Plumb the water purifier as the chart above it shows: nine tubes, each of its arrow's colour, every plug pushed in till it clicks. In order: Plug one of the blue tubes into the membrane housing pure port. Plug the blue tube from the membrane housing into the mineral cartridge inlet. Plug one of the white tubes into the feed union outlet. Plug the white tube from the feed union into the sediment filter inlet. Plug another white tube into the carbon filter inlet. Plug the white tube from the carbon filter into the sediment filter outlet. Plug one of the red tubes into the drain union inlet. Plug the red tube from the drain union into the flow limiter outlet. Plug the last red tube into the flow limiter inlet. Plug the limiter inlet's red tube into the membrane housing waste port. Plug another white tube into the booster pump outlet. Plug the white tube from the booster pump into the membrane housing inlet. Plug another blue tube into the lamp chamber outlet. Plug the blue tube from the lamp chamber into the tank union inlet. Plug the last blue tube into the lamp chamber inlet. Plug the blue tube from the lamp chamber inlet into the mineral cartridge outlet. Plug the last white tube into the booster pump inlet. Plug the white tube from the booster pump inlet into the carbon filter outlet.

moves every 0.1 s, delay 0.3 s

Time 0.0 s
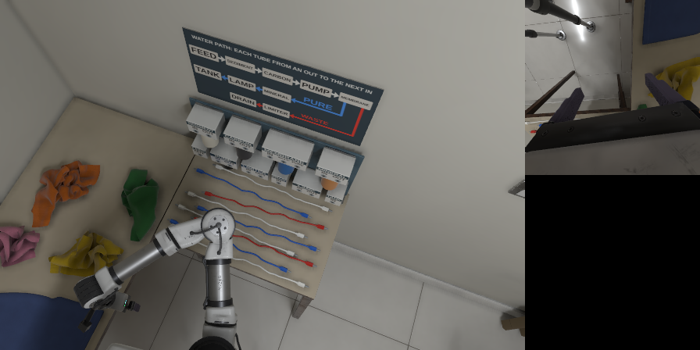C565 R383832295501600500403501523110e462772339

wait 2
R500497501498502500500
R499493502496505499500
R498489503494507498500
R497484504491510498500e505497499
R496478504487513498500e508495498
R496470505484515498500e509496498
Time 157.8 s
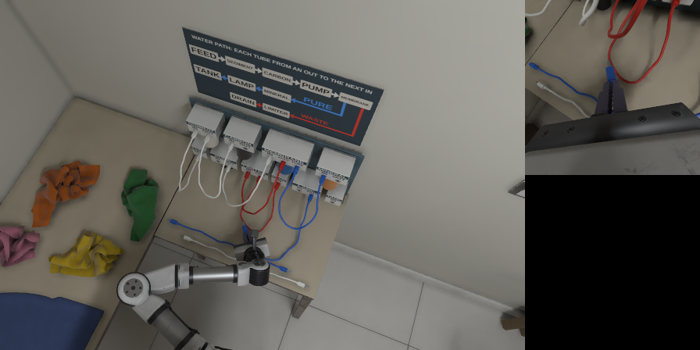C565 R480861356482569570597500525005e403805303

R556500496499512500500e540501528
R556500501499513499500e539500523
R556500506499513499500
R554500511499514500500
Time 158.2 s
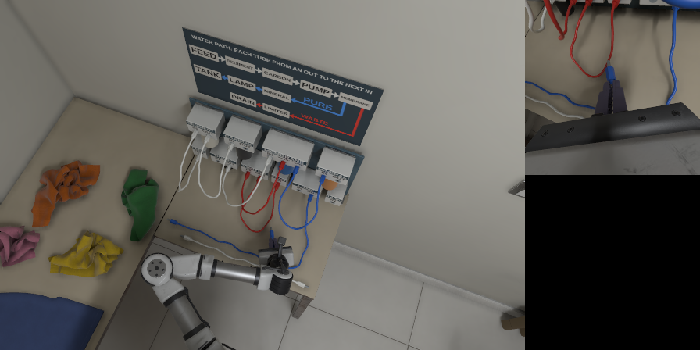C565 R506860351495570571600501507005e423806320

R553500517499515500500
R549500524499515499500
R543500530499514499500
R533500532500512500500
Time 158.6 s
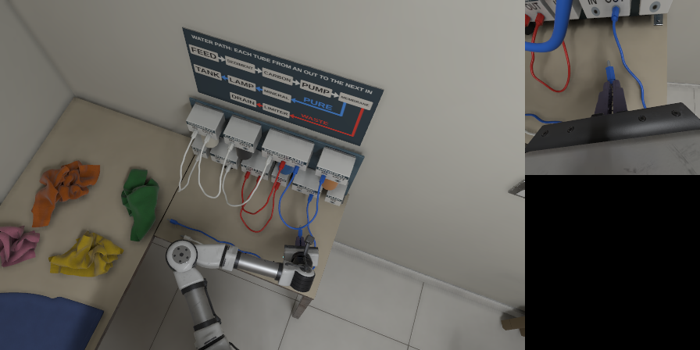C565 R527860354506571570599501490005e435807326

R523500531500510500500
R513500524500507499500e504501501
R505499517e501499500
R501499509
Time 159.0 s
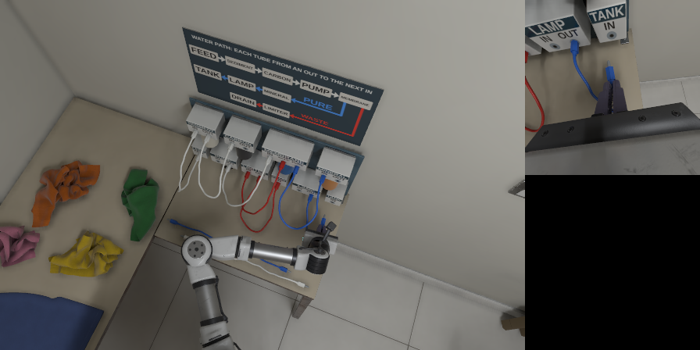C565 R546860365520572567596501471005e444808329

R500500503500501500500
hold
R499500500
hold
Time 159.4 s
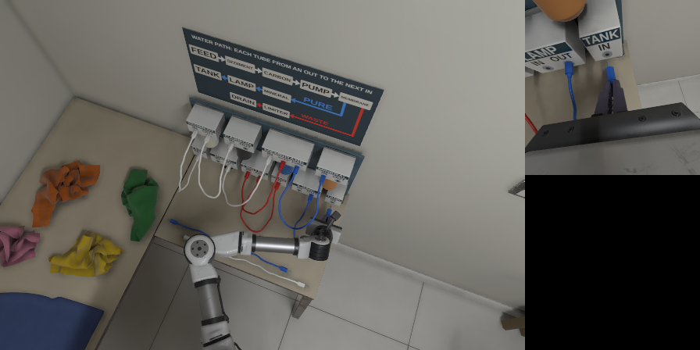C565 R549860373524572565594500465005e445808330

hold
R500500502
R501501505501501500500
R502501507
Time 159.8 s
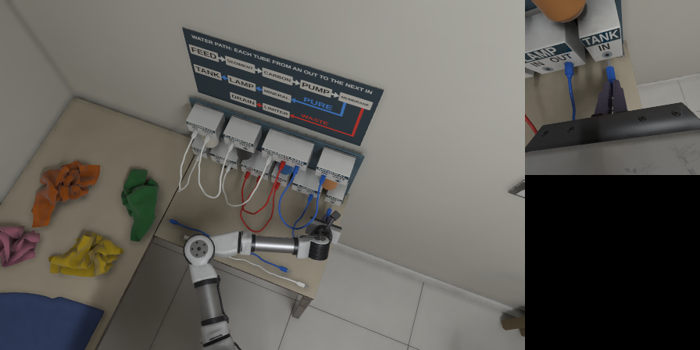C565 R549860373525572565593500464005e445808330

R503501508
R503500508
R504500509
R504500511
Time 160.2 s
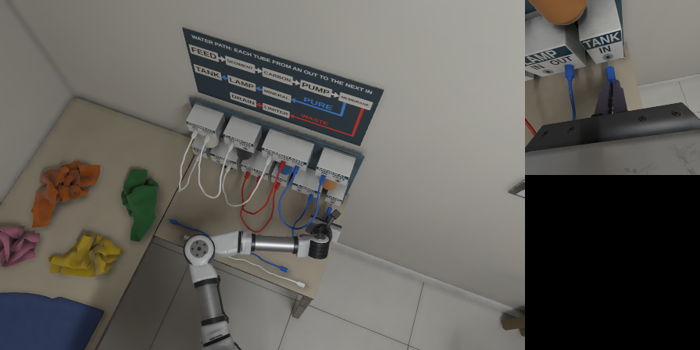C565 R550860375525571565593500463005e445809330

R504499513
R504499514
R504500515
R504501514
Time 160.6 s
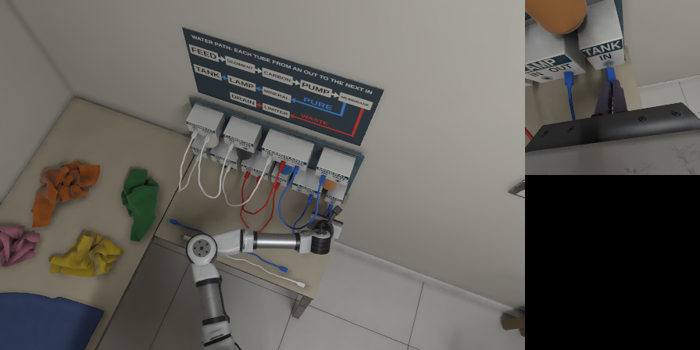C565 R551860378525572565593500463005e447809330

hold
R503502511
R502502511502500499500
hold
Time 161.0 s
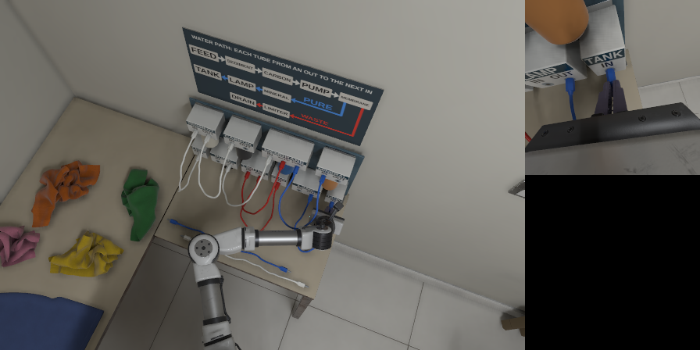C565 R552860380525573564593500463005e448809331

hold
R500502504
R498502498502500499515
R498502498
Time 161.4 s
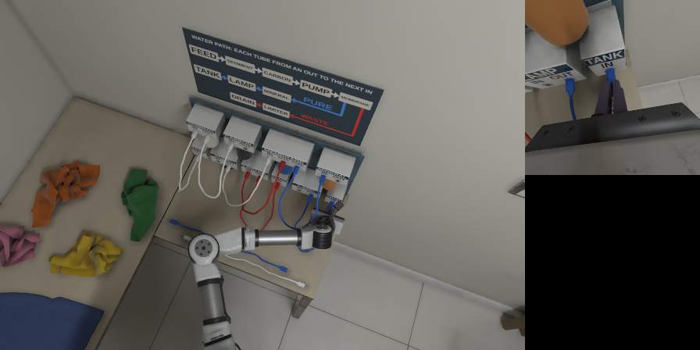C565 R552860380525573564593500463005e448809331

hold
hold
hold
hold
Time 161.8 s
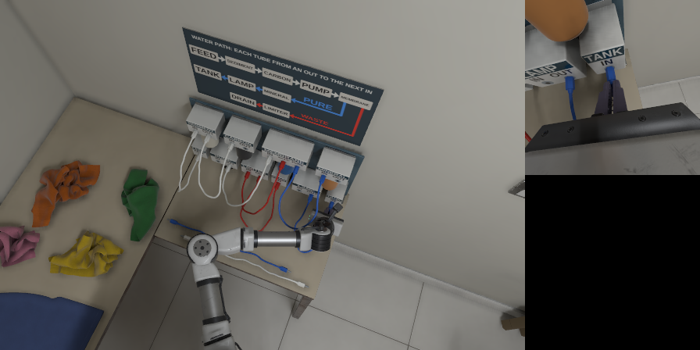C565 R552860380526572565593500463007e447810331

R500499499
R501497495500501500500
R502495489500502500500
R504493478499505501500
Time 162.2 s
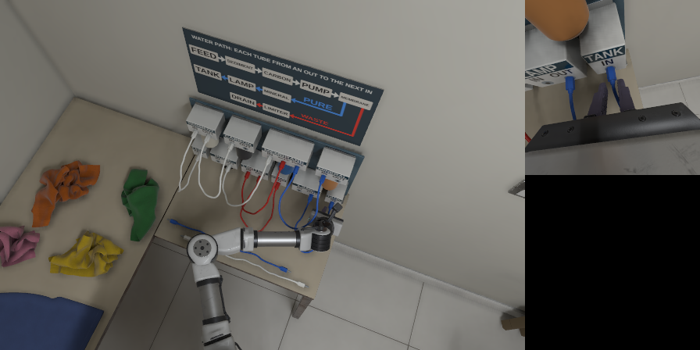C565 R552860380526572565593500463020e447810330

R507493467498508501500e496490498
R506494456497512501500
R503495450497516501500
R496497452498518502500
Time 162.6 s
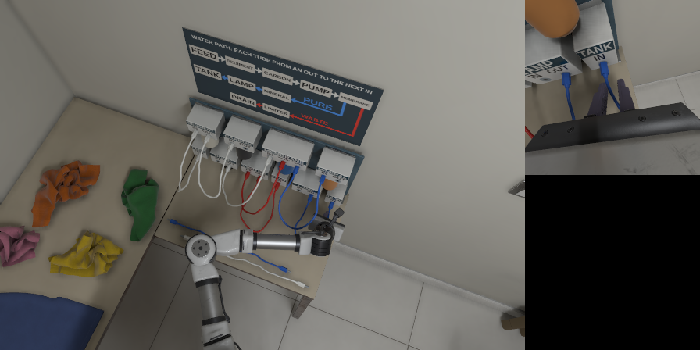C565 R553858371530573562590500456020e446807330

R490498458498519502500
R484499465498519501500
R480500470498519501500
R476500475499519501500
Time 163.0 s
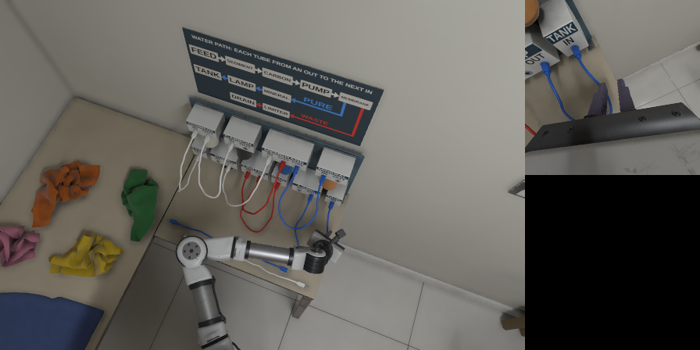C565 R553856353541575553578501438020e440806328

R474500479500519500500e458498475
R471501482500519499500
R469502485499519500500
R468502488499519500500
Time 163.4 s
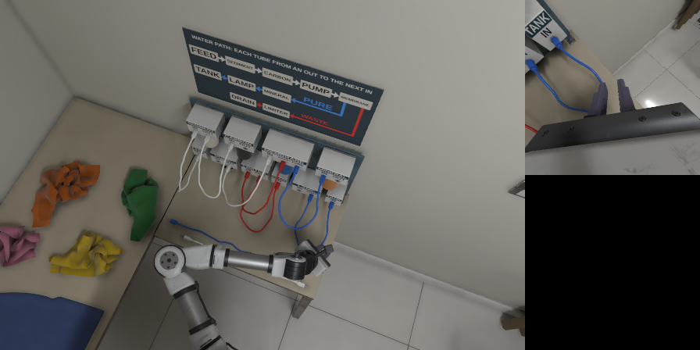C565 R544856341552576539558501419020e425805321

R468502491500519499500
R467503493500519499500
R466504495500519499500
R465504497500520499500
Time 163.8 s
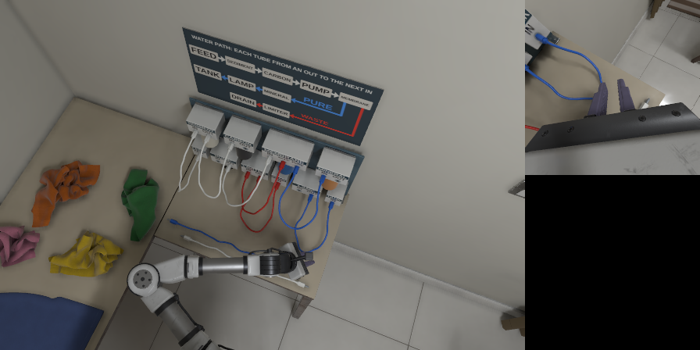C565 R531857334561576523534501406020e408805308

R465505498500520499500
R466506499499519498500
R466507501499519498500
R467509503500519498500
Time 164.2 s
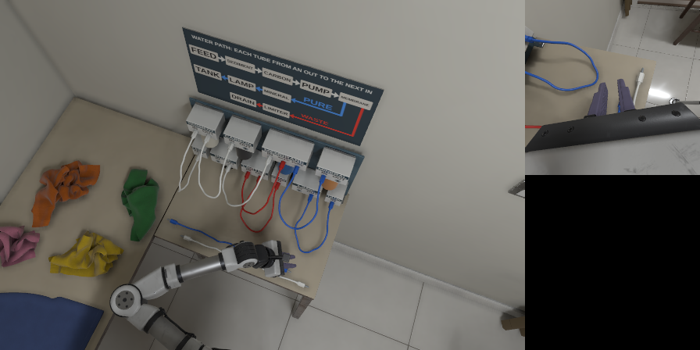C565 R514858332567574502503501400020e393817292

R469512505500519498500
R476515506499517499500
R483515506499514499500
R492514505500510500500
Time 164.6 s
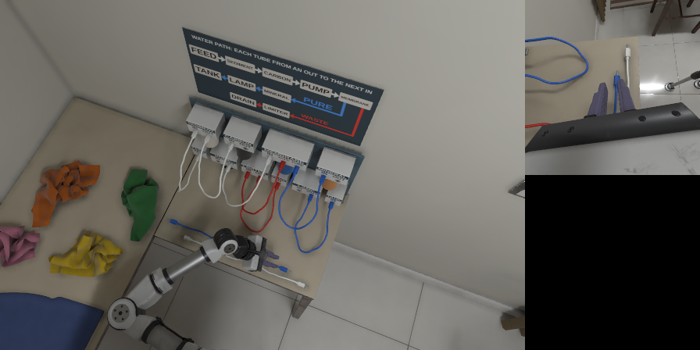C565 R500862333568571484476501403020e391829286

R499512504500506500500
R501507502500503501500
hold
hold
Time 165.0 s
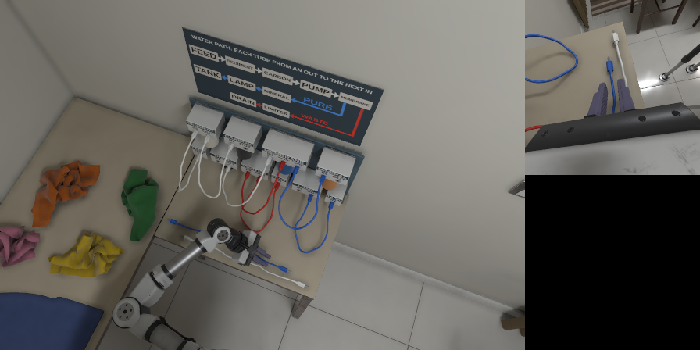C565 R496867335566570473461501408020e393834288

R503502500
R506504499500500501500
R512508496501501502500
R517511495502501503500
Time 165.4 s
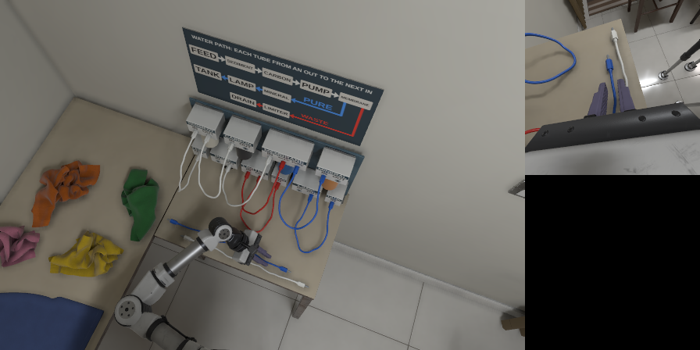C565 R496868335565571472460501408020e393834289

R517515494502501503500
R515516495501500503500
R509514497
R504510499
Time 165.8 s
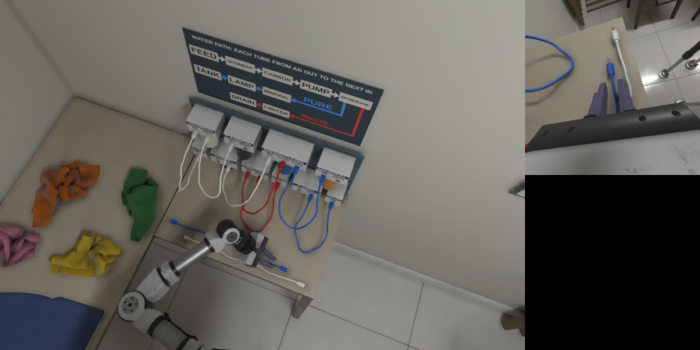C565 R503873333562574472459501409020e396834293

hold
R500501500
R500500500500500500481
hold
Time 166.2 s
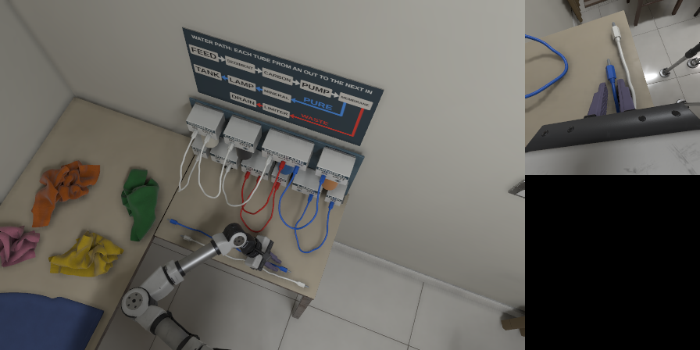C565 R505877333561575473459500409020e397835294

hold
hold
hold
hold
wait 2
